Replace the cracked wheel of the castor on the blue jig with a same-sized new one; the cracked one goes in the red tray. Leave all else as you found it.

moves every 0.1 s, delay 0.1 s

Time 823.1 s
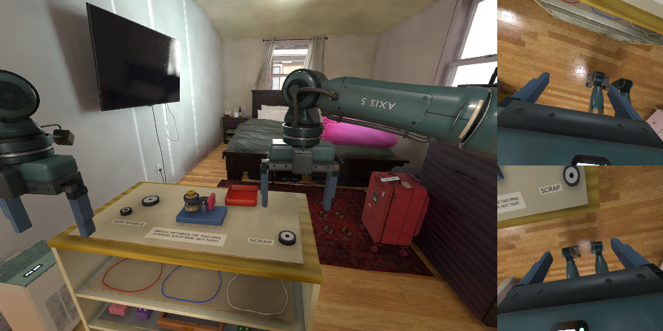C521 R520557343500600500600500491110e577514294 L416557325500600501600500491110e378508260 E506521

hold
B502502500
B507506501
B513511503
B520517504
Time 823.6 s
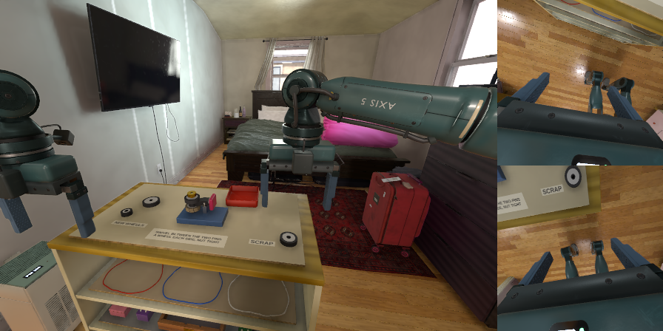C521 R520557343500600500600500491110e576514295 L416557325500600501600500491110e377508260 E506521

B526522505
B531527506
B535531508
B538534508
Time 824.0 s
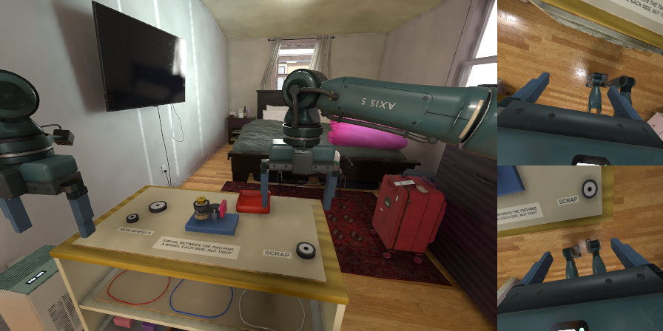C521 R520557343500600500600500491110e577514294 L416557325500600501600500491110e377508260 E506521

B541535508
B542536508
B542537509
B541536509
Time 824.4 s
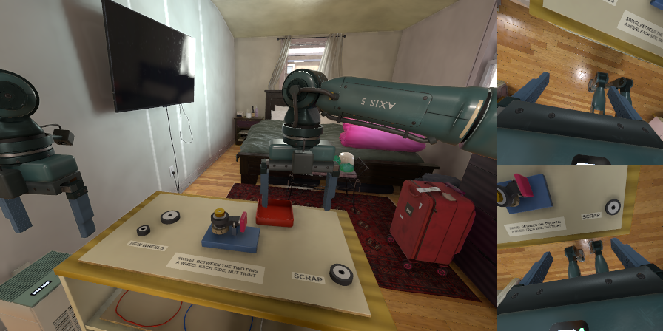C521 R520557343500600500600500491110e576514294 L416557325500600501600500491110e377508260 E506521

B539534508
B537531507
B533528507
B528524506
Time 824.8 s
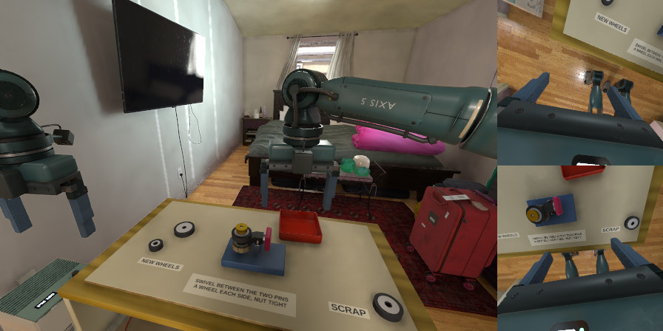C521 R520557343500600500600500491110e577514294 L416557325501600501600499491110e378508260 E506521

B522519505
B516514503
B509508502
hold
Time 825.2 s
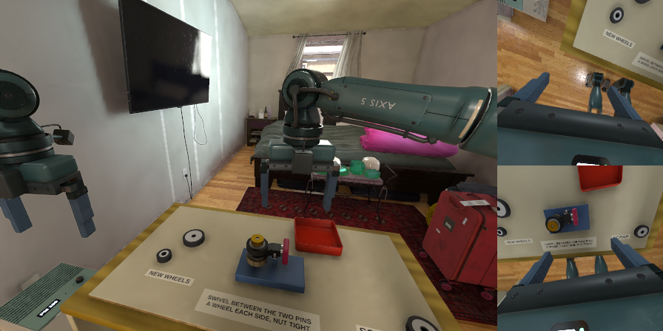C521 R520557343500600500600500491110e577514294 L416557325501600501600499491110e378508260 E506521

hold
hold
hold
hold
hold
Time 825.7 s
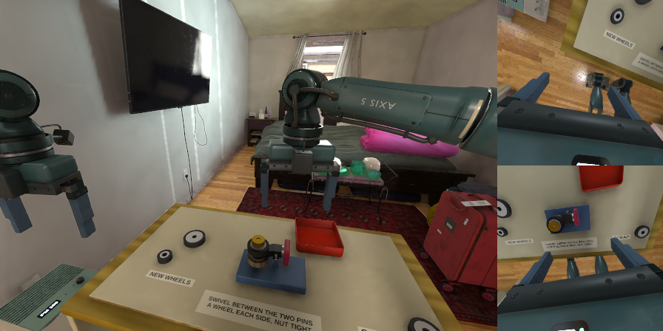C521 R520557343500600500600500491110e577514294 L416557325500600501600500491110e378508260 E506521

hold
E495512
E483537
E471565
E464580
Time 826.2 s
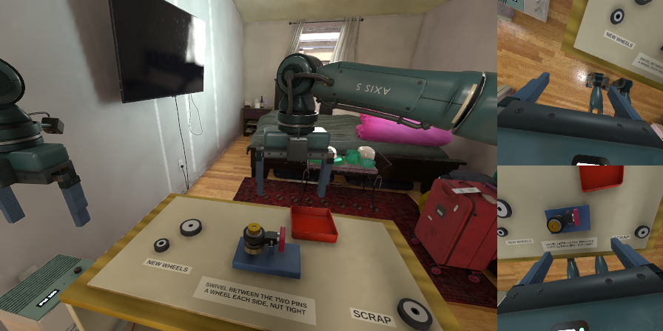C528 R514555344500600500600500496110e573512299 L411554321500600501600500496110e376506254 E503528

E467573
hold
hold
hold
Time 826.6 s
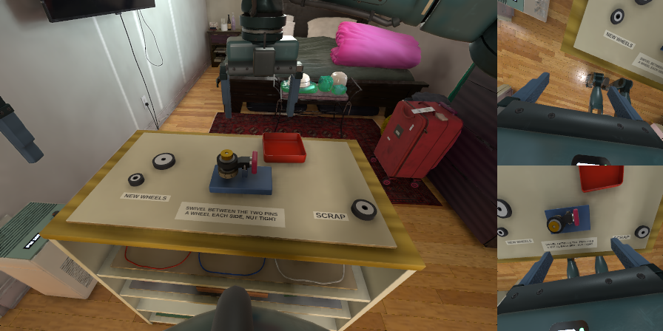C542 R501550347500600500600500508110e565507309 L401549312500600501600500507110e374501242 E496542

hold
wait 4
L499500500
L497501500501500499500
L495502500502500498500e496505494
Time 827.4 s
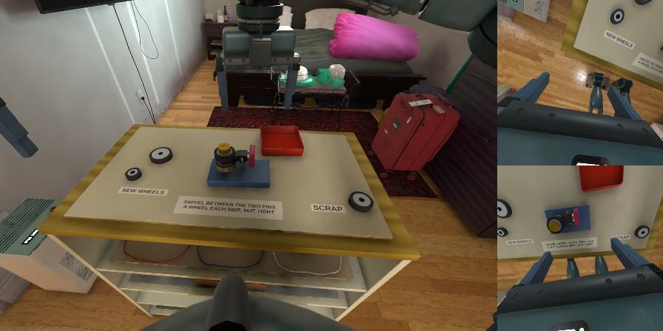C542 R500549347500600500600500508110e564507309 L400549312500600501600499508110e374501241 E496542

L494504499503500497500e496506491
L492505499504500496500e494508489
L491506500505500495500e492512487
L490508501506500494500e492515487
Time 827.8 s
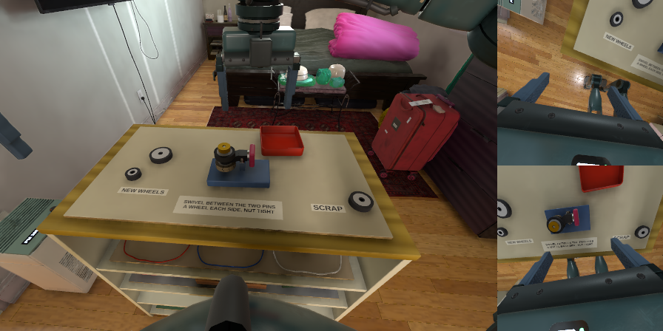C542 R500550347500600500600500508110e564507309 L397551312506600506600494508110e371505236 E496542

L490510501506501493500e491518486
L491512502507502492500e490521486
L494514504508503491500e490524486
L497516506509504490500e490528488
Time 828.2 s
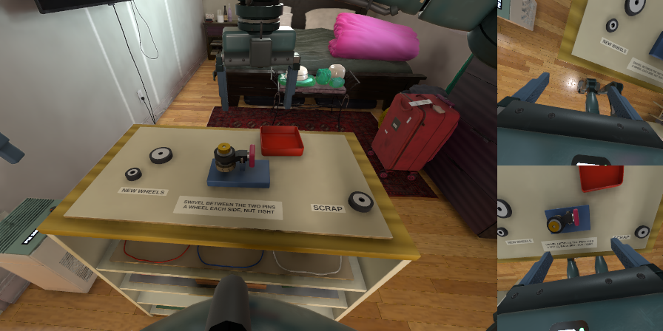C542 R500549347500600500600500508110e564507309 L393556312517597516598482505110e367514230 E496542

L501517508510505490500e491530491
L506518511511506490500e491535493
L513519514512508490500e492538497
L520518518513510489500e494537504
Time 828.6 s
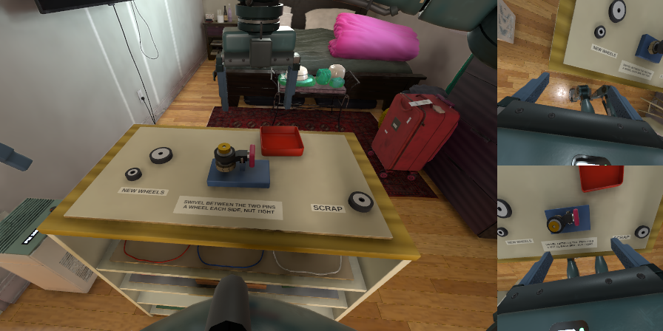C542 R500549347500600500600500508110e564507309 L394563316533590529594468493110e363529228 E496542

L526516520513511490500e495535510
L533515522513513491500e497538516
Re499498500 L539512524514515492500e500535522
L544511525514517493500e503533529
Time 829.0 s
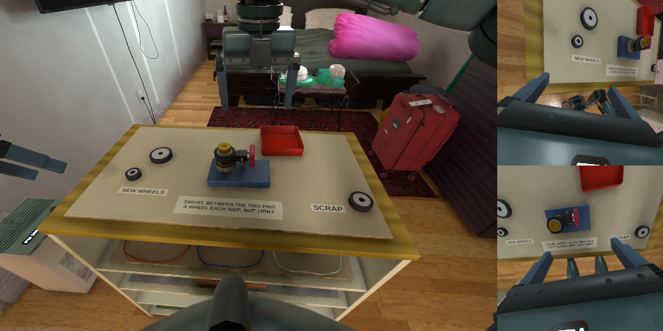C542 R500550347500600500600500508110e564507309 L406571325551578537586458469110e362545234 E496542

L548507525514520495500e506529536
L548507522512523498500e509523541
L547507521512526501500e512517545
L546508519512528504500e516511549
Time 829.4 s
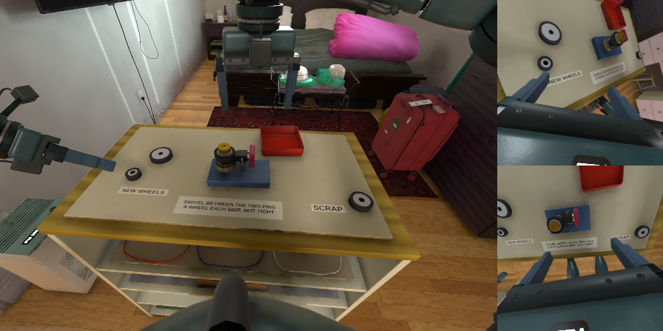C542 R500549347500600500600500508110e564506309 L426574336566567532568463437110e366555252 E496542

L544507516511530507500e520504551
L544505514512532510500e524498552
L543503512512533512500e527488552
L539501510512532513500e528482547
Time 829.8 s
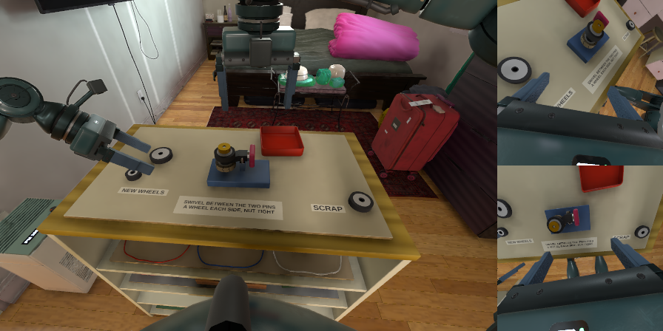C542 R500549347500600500600500508110e564506309 L446577343569571512534483408110e376554274 E496542

L535499508512531514500e530477543
L531497507511531515500e532471539
L525495507510529516500e531468533
Re500500500 L520494507510527517500e532467528
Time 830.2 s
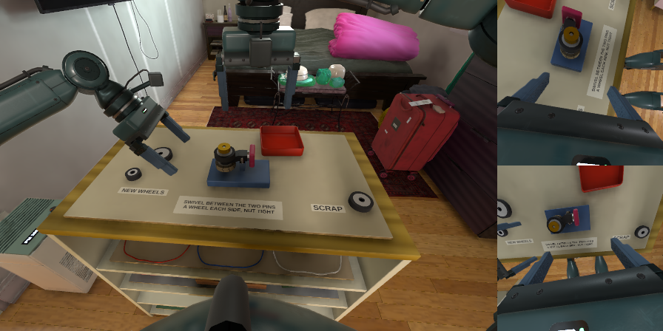C542 R500549347500600500600500508110e564506309 L460576346554584496490501401110e389543291 E496542

L514493507509524517500e530469521
L511491507508521516500e530467517
L507491506507518516500e527469512
L504491506507515515500e524471508
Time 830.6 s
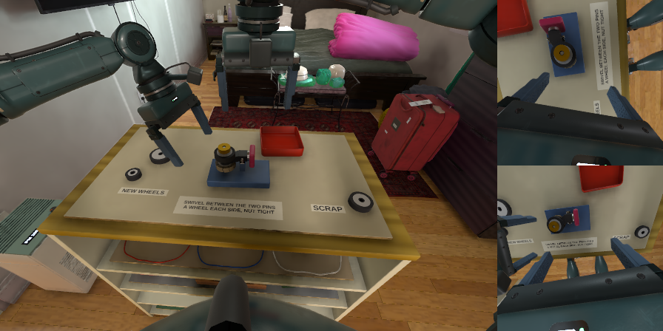C542 R500549347500600500600500508110e564506309 L466573349529595493456507411110e402529299 E496542

L503490506506513514500e523474506
L501491506505510513500e521477504
L500492505504508510500e516482502
L499494504503506508500e513486501
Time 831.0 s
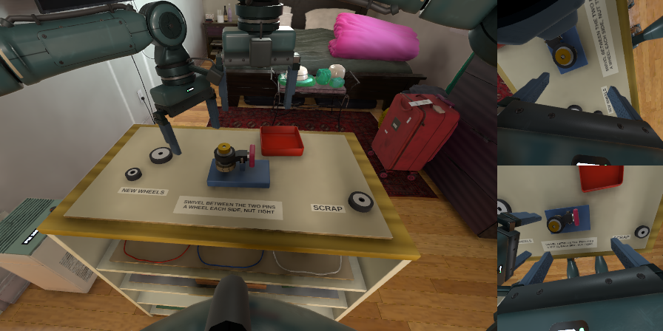C542 R500549347500600500600500508110e564506309 L467569352508600497439503421110e411519301 E496542

L499495503502504506500e509490500
L500497502502502504500
L500498501501501502500
hold
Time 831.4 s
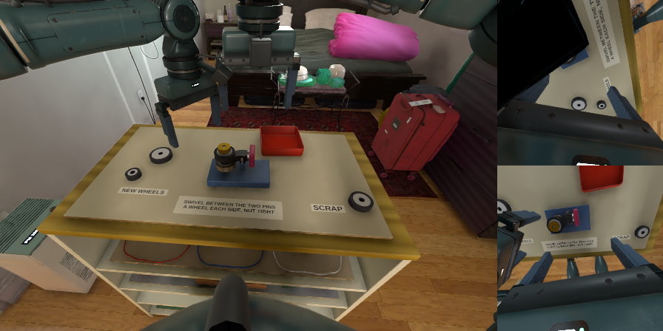C542 R500549347500600500600500508110e564506309 L467567353500600500435500424110e414516301 E496542

hold
R501500500500500500465
R507500498500502500500
R515500496500505500500
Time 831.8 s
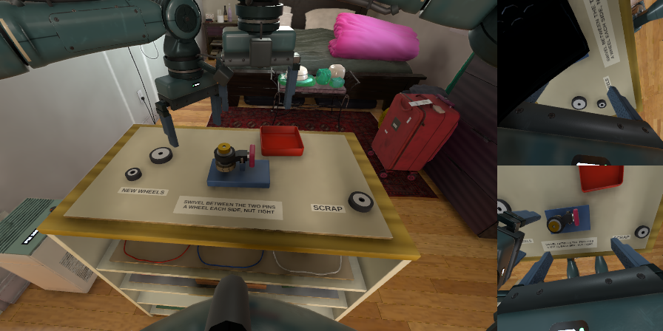C542 R501550347500600500600500508104e566506309 L467567353500600500435500424110e414516301 E496542

R526501494500509500500
R534501492500512500500 L501500500500502500460
R542502491500515500500 L507500500500515500460
R546504489500516500500 L513500501500529500460
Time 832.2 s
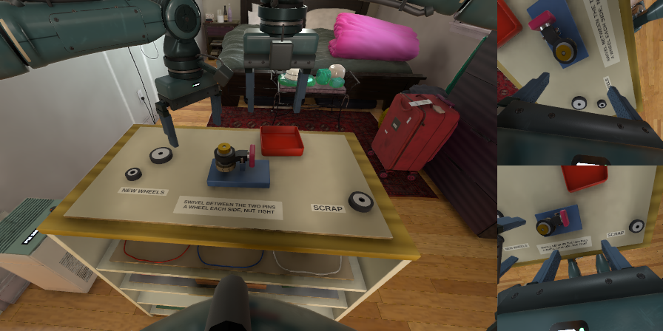C542 R513550344500600500600500493075e580507305 L467567353500600500432500427106e414517301 E496542

R547506489499516500500 L516501501500536500460e512503505
R547508489499516500500 L518502501500540500460e514502505
R546511489500516500500 L518502501500541500467e514504506
R544515490500516500500 L517503501499541500500e514506506
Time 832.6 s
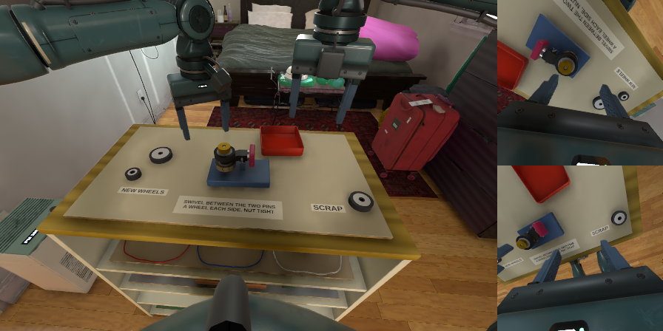C542 R533553339500600500595500469075e598510296 L475567353500600500404500473070e420518304 E496542

R538519491499515500500 L516506501499541500500e513506505
R532522493499514500500 L515508502500540500500
R522523495500511499500 L511509501500535500500
R513522497500509499500 L506509500500528500500
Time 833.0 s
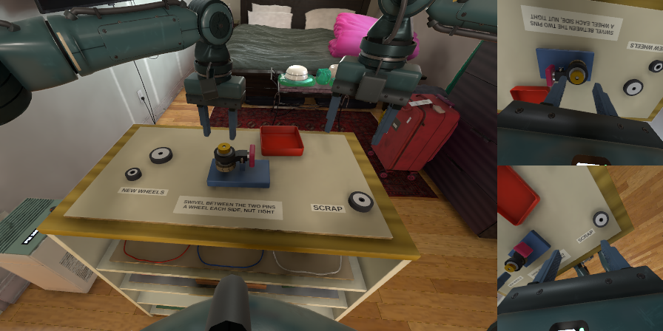C542 R549561336499600500586501449075e609516289 L481570354500600500405500532050e425522306 E496542

R505517499500506500500 L502506500500516500500
R502512500500504500500 L501503500500506500500
R501506500
hold
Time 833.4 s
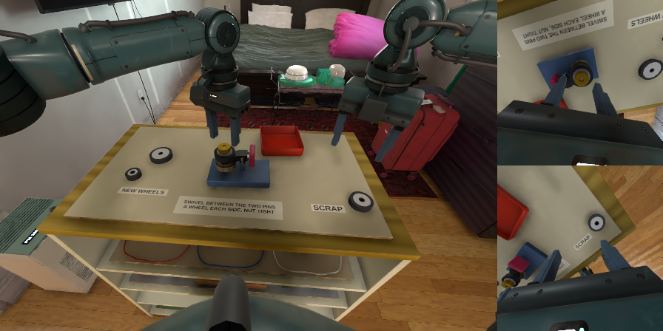C542 R551568335500600500582500442075e610518289 L482572354500600500414500550050e425523306 E496542

hold
hold
L499505501
L498510501500500499500
L498515501
